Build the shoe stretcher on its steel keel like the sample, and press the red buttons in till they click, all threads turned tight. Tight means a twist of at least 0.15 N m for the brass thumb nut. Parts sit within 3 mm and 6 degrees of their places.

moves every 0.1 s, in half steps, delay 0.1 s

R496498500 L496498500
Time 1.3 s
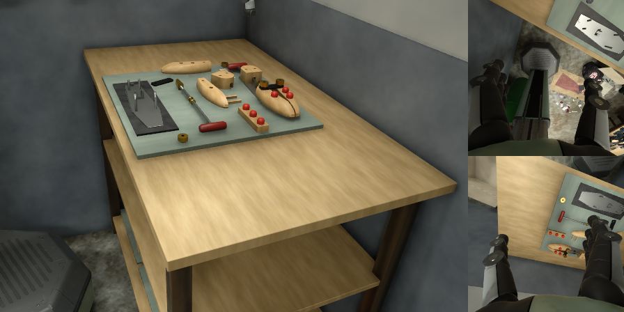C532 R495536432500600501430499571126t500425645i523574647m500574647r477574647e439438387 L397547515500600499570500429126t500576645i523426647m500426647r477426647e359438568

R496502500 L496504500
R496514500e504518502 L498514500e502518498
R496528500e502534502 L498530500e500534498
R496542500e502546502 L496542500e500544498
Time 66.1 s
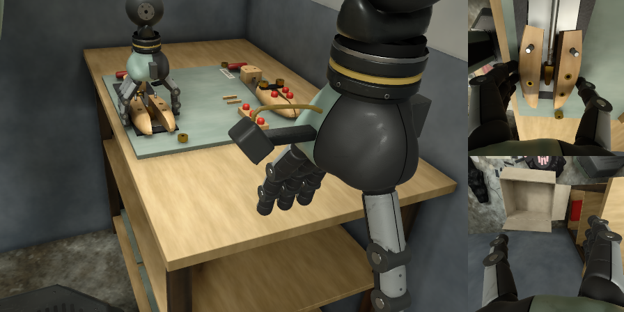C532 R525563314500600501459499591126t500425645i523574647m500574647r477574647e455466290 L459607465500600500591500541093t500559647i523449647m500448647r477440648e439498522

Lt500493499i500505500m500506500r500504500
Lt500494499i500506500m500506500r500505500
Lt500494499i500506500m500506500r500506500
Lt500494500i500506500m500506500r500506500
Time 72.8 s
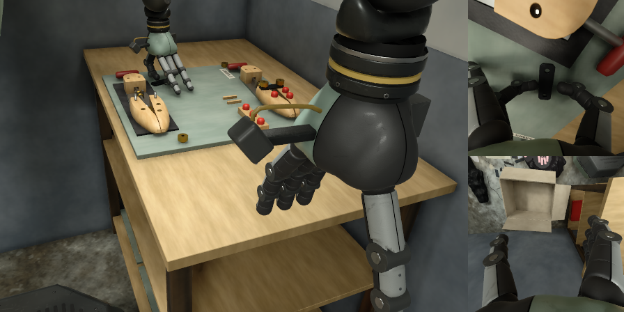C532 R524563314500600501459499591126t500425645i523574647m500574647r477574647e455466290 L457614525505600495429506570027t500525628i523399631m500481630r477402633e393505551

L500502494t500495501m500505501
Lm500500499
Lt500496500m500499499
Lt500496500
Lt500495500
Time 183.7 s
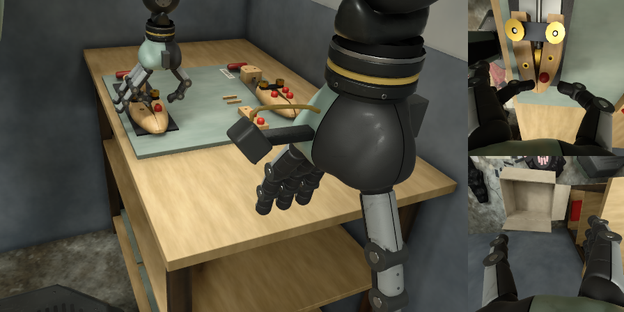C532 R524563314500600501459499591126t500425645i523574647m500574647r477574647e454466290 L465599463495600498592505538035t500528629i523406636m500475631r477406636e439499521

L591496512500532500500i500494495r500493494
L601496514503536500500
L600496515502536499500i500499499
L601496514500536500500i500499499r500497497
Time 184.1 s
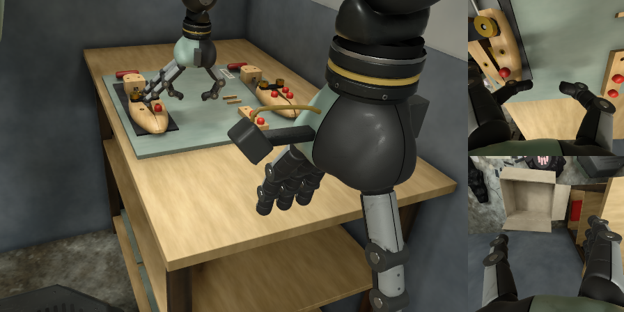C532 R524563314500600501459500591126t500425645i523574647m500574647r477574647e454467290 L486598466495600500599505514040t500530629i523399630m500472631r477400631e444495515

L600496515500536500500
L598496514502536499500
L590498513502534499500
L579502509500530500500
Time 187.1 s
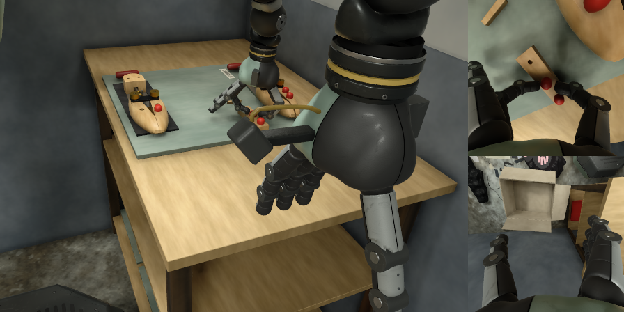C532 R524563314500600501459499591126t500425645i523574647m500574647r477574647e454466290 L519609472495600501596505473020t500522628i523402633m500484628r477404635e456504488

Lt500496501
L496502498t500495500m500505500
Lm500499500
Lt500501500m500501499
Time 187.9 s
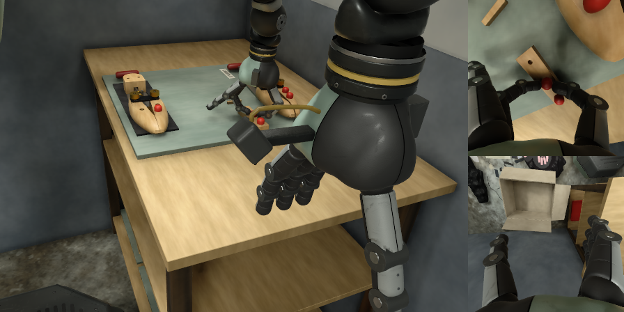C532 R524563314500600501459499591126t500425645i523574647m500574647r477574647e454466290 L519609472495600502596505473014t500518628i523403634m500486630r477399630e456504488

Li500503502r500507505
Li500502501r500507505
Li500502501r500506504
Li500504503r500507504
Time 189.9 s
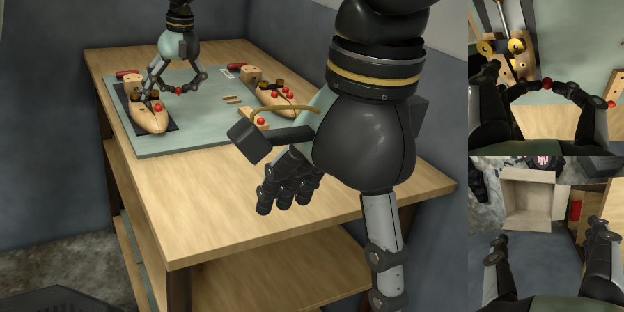C532 R524563314500600501459499591126t500425645i523574647m500574647r477574647e454466290 L471597471496600498595504530013t500518629i523422645m500487631r477422645e436495525

L464516494500488503500e483518523
L483514496e491514511
hold
L499502496500500500500
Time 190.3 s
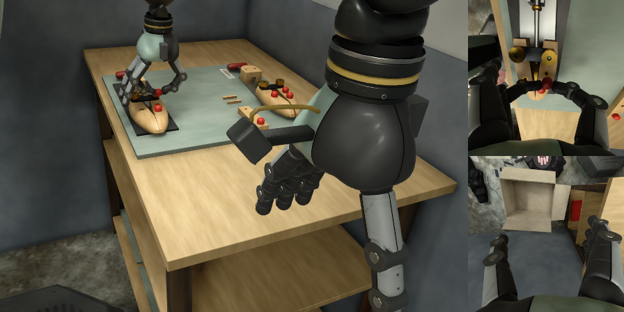C532 R524563314500600501459499591126t500425645i523574647m500574647r477574647e455466290 L462599471495600498592505540013t500518629i523423645m500487631r477422645e433497528

L499500496
L497502497
L496512498
L496524498
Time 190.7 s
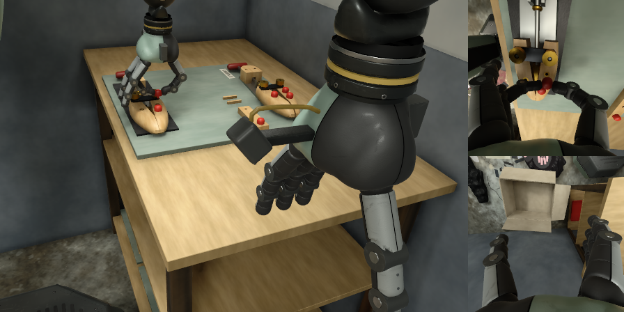C532 R524563314500600501459499591126t500425645i523574647m500574647r477574647e454466290 L462599471495600498592505540013t500518629i523423645m500487631r477422645e433497528

L496524498
L497518497
hold
L499504496
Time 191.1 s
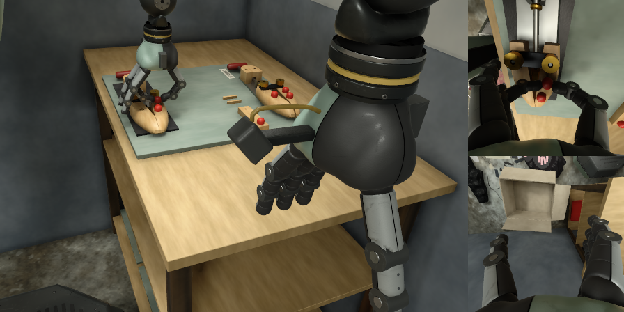C532 R524563314500600501459499591126t500425645i523574647m500574647r477574647e454466290 L462604471495600498592505540013t500518629i523423645m500487631r477422645e433500528

hold
hold
L497500497
hold
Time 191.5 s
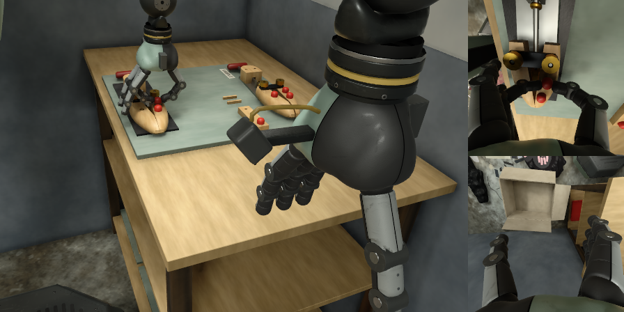C532 R524563314500600501459499591126t500425645i523574647m500574647r477574647e454466290 L462604471495600498592505540013t500518629i523423645m500487631r477422645e434501528

Lt500498499m500503499
L499498496t500499500m500501500
Lt500501500m500499500
Lt500501500
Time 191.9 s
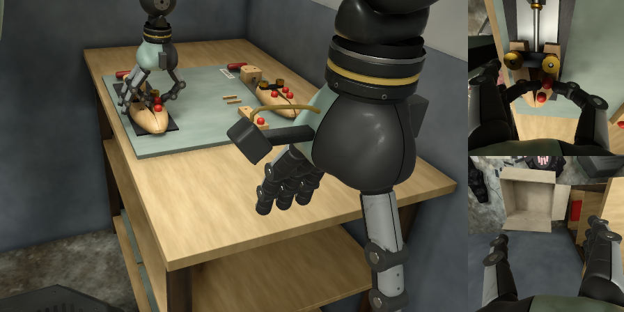C532 R524563314500600501459499591126t500425645i523574647m500574647r477574647e454466290 L462604471495600498592505540014t500518629i523423645m500486631r477422645e434501528

Lt500502499m500499499
hold
Lt500506500i500498499m500495500r500498499
L497498497t500508500i500487493m500491500r500487493
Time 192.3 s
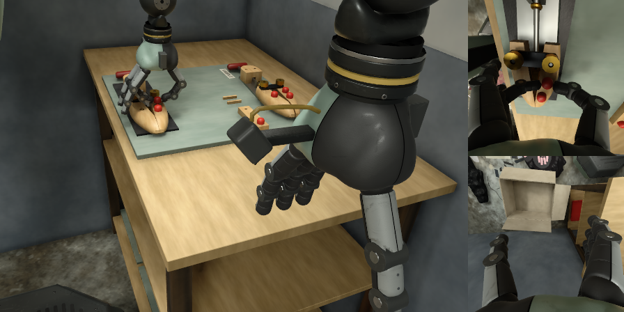C532 R524563314500600501459499591126t500425645i523574647m500574647r477574647e454466290 L462604471495600498592505540017t500520628i523423645m500485631r477422645e434500528

L502488496t500510502i500481489m500489500r500484491
L507474496500502500500t500507501i500482488m500491500r500483489
L530472493500510500500t500503500i500488491r500488491
L565484487502522499500i500493494r500492493
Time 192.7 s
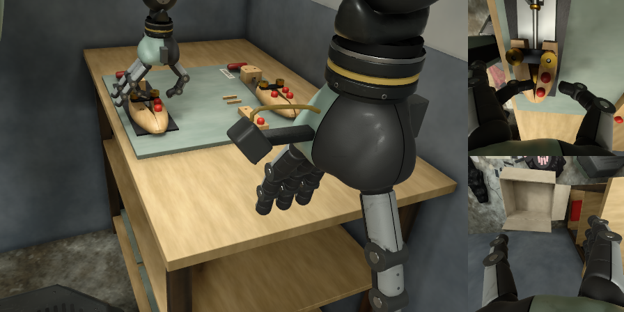C532 R524563314500600501459499591126t500425645i523574647m500574647r477574647e454466290 L463600471495600497592505538037t500529629i523404634m500474631r477405635e433499528

L594496483503530500500i500496496r500495496
L606498483501532502500i500497498e546492443
L608498482500534500500
L609496483502536499500
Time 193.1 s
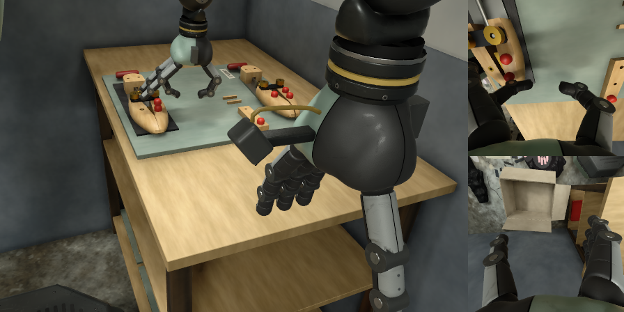C532 R525563314500600501459499591126t500425645i523574647m500574647r477574647e454467290 L484598468494600499598506517039t500529629i523398629m500472631r477398629e442496518

L606496483502534499500
L608496482500534500500r500500499
L605498482500534500500
L598500485502532499500r500499499
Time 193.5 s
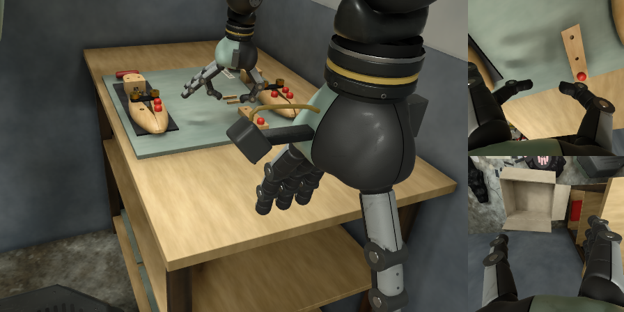C532 R524563314500600501459500591126t500425645i523574647m500574647r477574647e454466290 L508597465494600500599506491039t500529629i523397629m500472631r477399630e452495500

L576506488502524499500
L546514490500516497500
L520514493
L503508497
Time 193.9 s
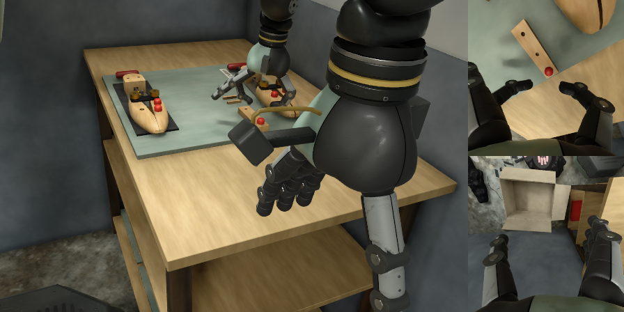C532 R524563314500600501459499591126t500425645i523574647m500574647r477574647e454466290 L523599463495600501597506474039t500529629i523398629m500472631r477397629e458499481

L496504498500500500500
hold
hold
L493518498t500496500m500504499
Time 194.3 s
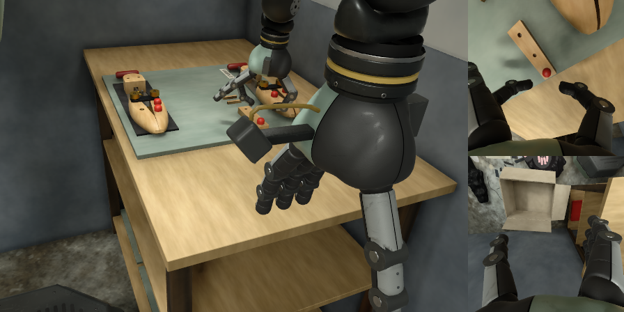C532 R524563314500600501459500591126t500425645i523574647m500574647r477574647e454466290 L523599463495600501596505474039t500529629i523398629m500472631r477397629e458500479

L493534498t500495500m500505499
L493540498m500505500
L494536500t500501500m500501500
L493528498t500499499i500501501m500504499r500503502
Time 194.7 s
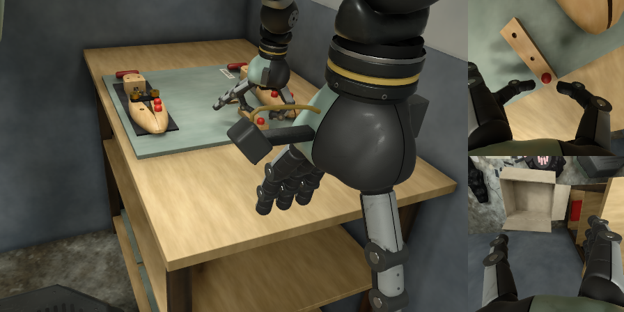C532 R524563314500600501459499591126t500425645i523574647m500574647r477574647e454466290 L523606463495600501596505474031t500525629i523398629m500477630r477397629e458504479

L495518497t500499500i500500499m500501500r500501500
L495510497t500500499m500501500r500499500
Lt500498499i500501501m500504499r500501501
Lt500500501i500498498m500500501r500499499
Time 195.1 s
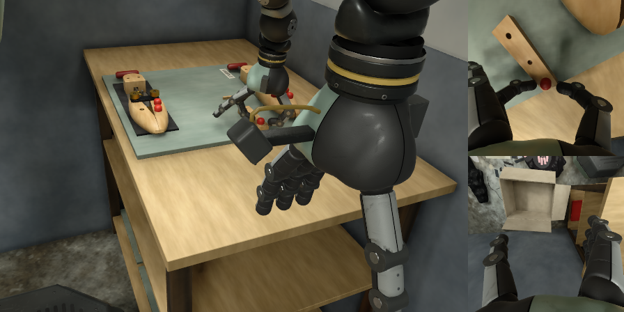C532 R524563314500600501459499591126t500425645i523574647m500574647r477574647e454466290 L523609463495600501596505474029t500525628i523400632m500478630r477398629e459507478

Lt500498500m500503499r500500501
Lt500499501i500497497m500501501r500498499
Lt500496500m500504500
L493504498t500495501m500504501
L493502498m500505500
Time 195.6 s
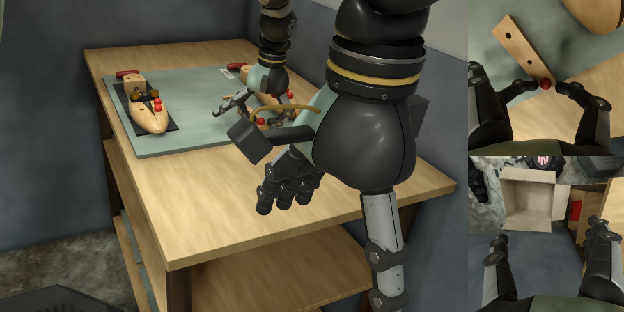C532 R524563314500600501459499591126t500425645i523574647m500574647r477574647e454466290 L523609463495600501596505474023t500523629i523401632m500482630r477397629e459507478

Lt500496500m500505500
Lt500496500m500499500
Lt500496500m500499500
Lt500496500
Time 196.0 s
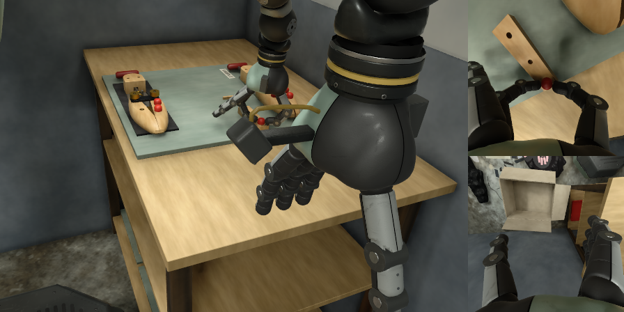C532 R524563314500600501459499591126t500425645i523574647m500574647r477574647e454466290 L523609463495600501596505474016t500518629i523401632m500484631r477398630e459507478

Lt500500499i500497497m500504498
Lt500499499i500500499m500508497r500502502
Lt500499498i500504503m500509496r500507505
Li500505504r500508507
Lt500497499i500504503m500506498r500506505
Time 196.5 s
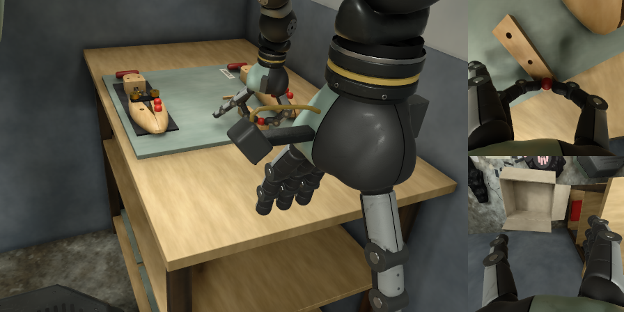C532 R524563314500600501459499591126t500425645i523574647m500574647r477574647e454466290 L523609463495600501596505474014t500517628i523404635m500486630r477401632e459507478

Lt500498500m500503499r500507505
Lt500499500i500498499r500503502
Li500496497m500503499r500500499
L494498500r500500499
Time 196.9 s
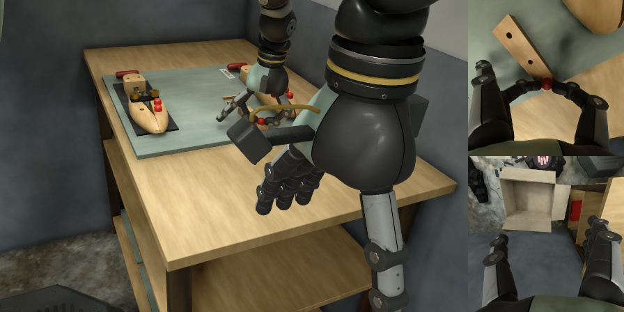C532 R524563314500600501459499591126t500425645i523574647m500574647r477574647e454466290 L523609463495600501596505474014t500518628i523410639m500486630r477409638e459507478

L494494500i500497498r500502501
L494480500
L489466499500502500500
L462462498500506500500
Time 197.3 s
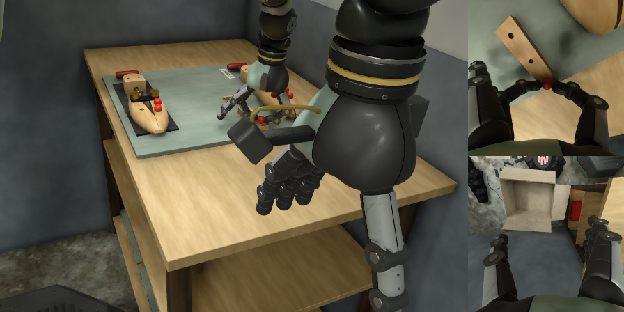C532 R524563314500600501459499591126t500425645i523574647m500574647r477574647e454466290 L523607463495600501596505474014t500518628i523405636m500486631r477410638e458505479

L429464500500510500500
L405476499500514500500
L394488498500516500500t500498499
L388494495500516500500
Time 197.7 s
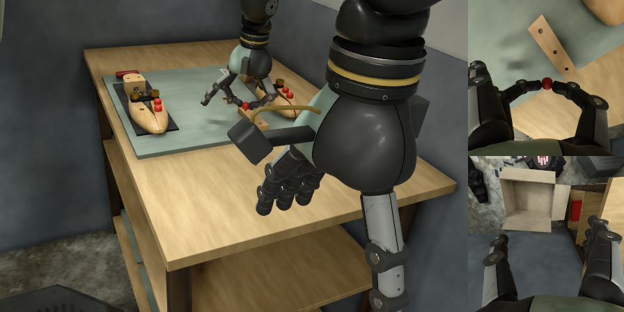C532 R524563314500600501459499591126t500425645i523574647m500574647r477574647e454466290 L510600463496600502594505467014t500518628i523405636m500486631r477411639e454496494

L388494495500516503500
L390494497500518503500
L391492495501518502500m500504498r500501501
L390492497498516501500i500501501r500502501
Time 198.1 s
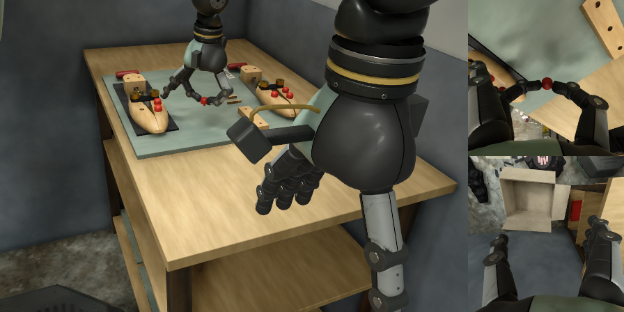C532 R524563314500600501459499591126t500425645i523574647m500574647r477574647e454466290 L486598463496600502590505456014t500518628i523405636m500486631r477411639e447492509

L390494497498516501500m500503499
L398496497500516503500r500501500e471494537
L410498496501514502500i500499499r500499499
L435508495501510502500r500498499
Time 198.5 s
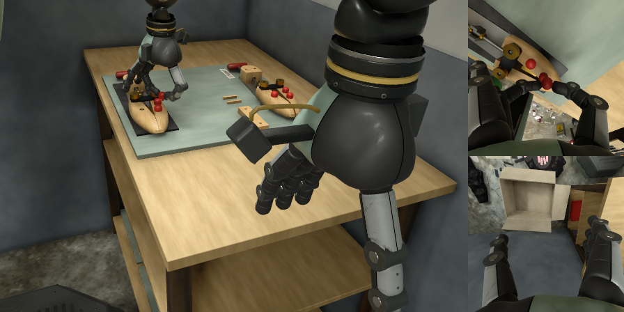C532 R524563314500600501459499591126t500425645i523574647m500574647r477574647e454466290 L463597463496600503583504445014t500518628i523406636m500486631r477413640e441489517

L462518496
L483514496500502503500i500501501
Li500502502
Li500501501
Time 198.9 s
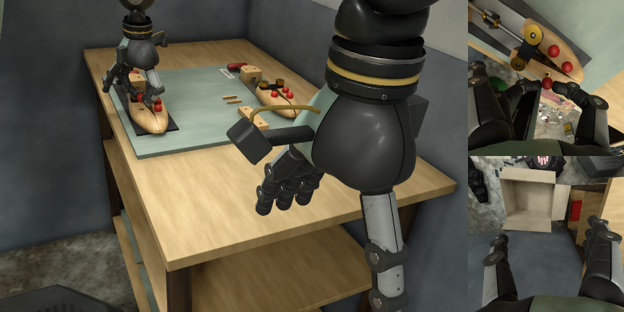C532 R524563314500600501459499591126t500425645i523574647m500574647r477574647e455466290 L454599463496600503581505441014t500518628i523405636m500486631r477411639e440491519

L497500497i500499499
L497504497
L499514498
L500524500
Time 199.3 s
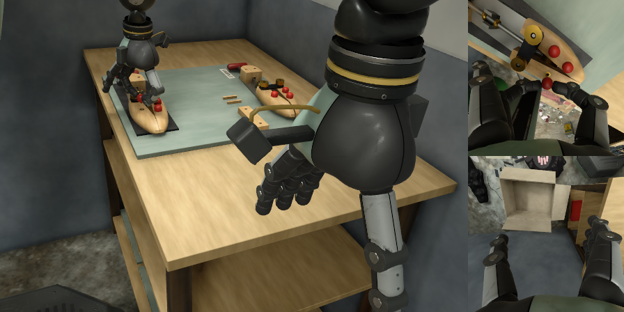C532 R524563314500600501459499591126t500425645i523574647m500574647r477574647e454466290 L453600463496600503581505441014t500518628i523407637m500486631r477411639e440491519

L499524498
L499518498
L499510496
hold
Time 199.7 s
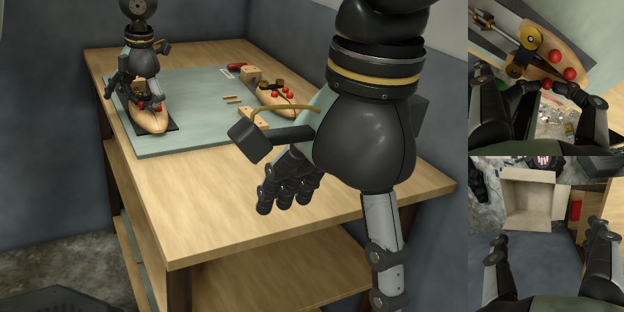C532 R524563314500600501459499591126t500425645i523574647m500574647r477574647e454466290 L454604464495600503581506441014t500518628i523408638m500486631r477411639e440494519

L497502497
hold
hold
hold
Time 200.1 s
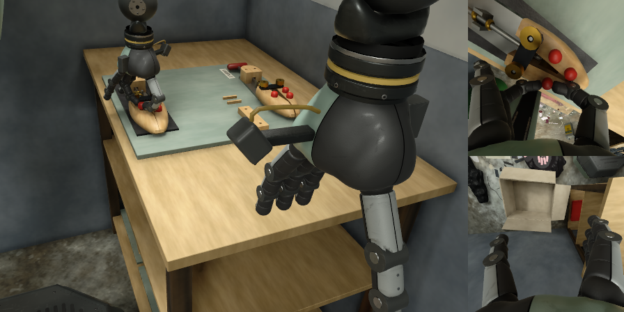C532 R524563314500600501459499591126t500425645i523574647m500574647r477574647e454466290 L454604464496600503581505441014t500518628i523408638m500486631r477411639e441495519

L499500496
hold
L502500496
hold
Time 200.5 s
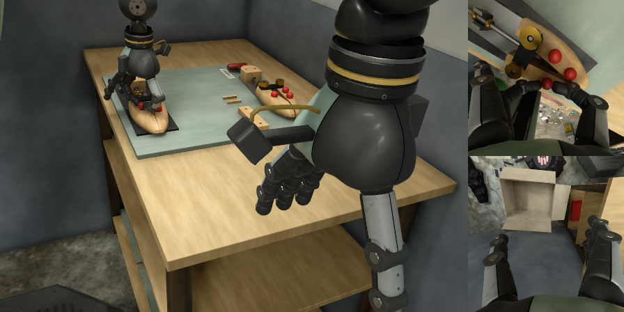C532 R524563314500600501459499591126t500425645i523574647m500574647r477574647e454466290 L454604464496600503581506441014t500518628i523408638m500486631r477411639e441495519

L499500496
hold
Lt500499500i500498499m500502499
Lt500499500i500499500m500501500
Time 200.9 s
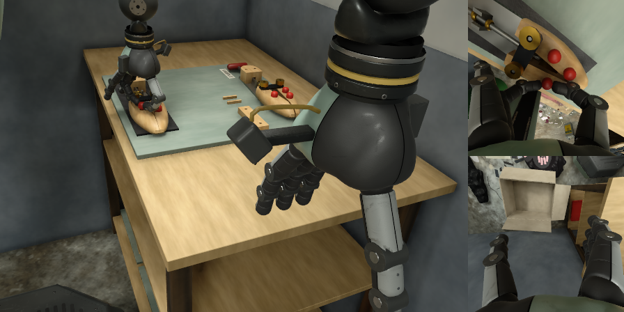C532 R524563314500600501459499591126t500425645i523574647m500574647r477574647e454466290 L454604464496600503581505441014t500518628i523408638m500486631r477411639e441495519

L497498497t500501500m500499500
Lm500499500
Lt500502500m500499500
Lm500498500
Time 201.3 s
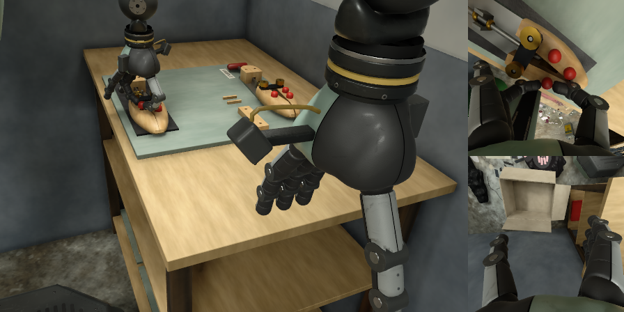C532 R524563314500600501459499591126t500425645i523574647m500574647r477574647e454466290 L454604464496600503581505441016t500519629i523408638m500485631r477411639e440494519

L499500496t500504500m500497500
L499496496t500502500i500495497m500496500r500495497
L499488496t500501500i500494496m500497499r500491494
L499480496i500492493r500490493
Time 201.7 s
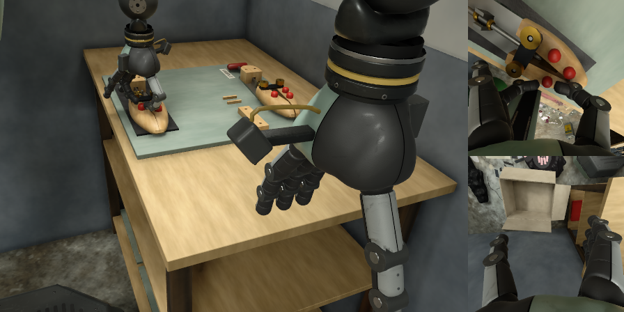C532 R524563314500600501459499591126t500425645i523574647m500574647r477574647e454466290 L454603464496600503581505441022t500521629i523407637m500482631r477408637e440494519

L500480497i500493494r500493494
L499490498i500496497r500496496
Li500493494r500497497
Li500496496
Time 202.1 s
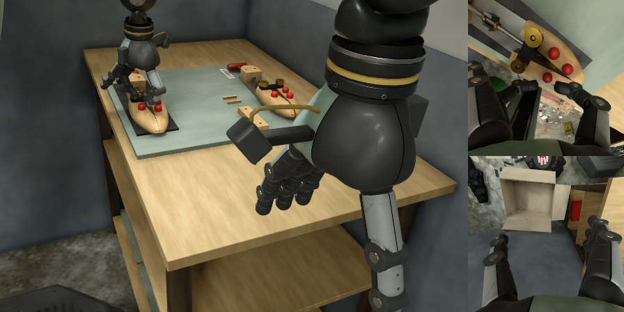C532 R524563314500600501459499591126t500425645i523574647m500574647r477574647e454466290 L454600464496600503581505441023t500521628i523401632m500481630r477402633e440492519

Lr500496496
Lt500496500i500499499m500503500
L499500496t500495500m500505500
L499498496r500496496
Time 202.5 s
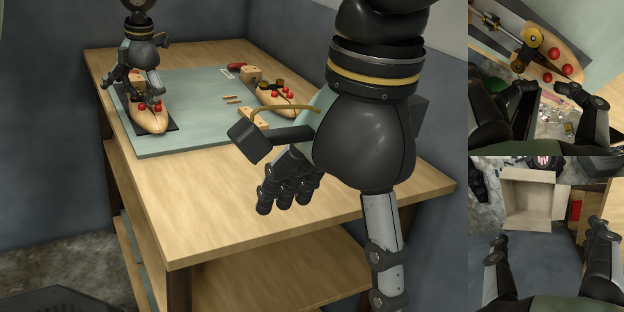C532 R524563314500600501459499591126t500425645i523574647m500574647r477574647e454466290 L454600464496600503581505441020t500520629i523397629m500482630r477402633e440492519

Lt500496500m500505500
Lm500505500
Lt500497500m500505500
L499506496t500497500m500505500
